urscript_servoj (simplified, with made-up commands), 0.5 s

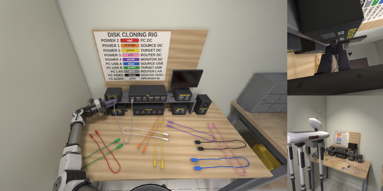R joints -81 57 67 65 -139 -72 -4, 787 313 176, 68 -73 0, 0 0 100, 12. Torso joints 674. Base. Camera 253 13 679, 78 13 -61, 16 -99 0
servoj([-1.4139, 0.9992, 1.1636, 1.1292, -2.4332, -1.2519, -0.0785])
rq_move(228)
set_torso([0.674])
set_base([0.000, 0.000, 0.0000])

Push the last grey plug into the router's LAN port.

servoj([-1.4419, 0.9825, 1.1674, 1.1779, -2.4149, -1.2157, -0.0979])
rq_move(195)
set_base([0.001, 0.000, -0.0006])
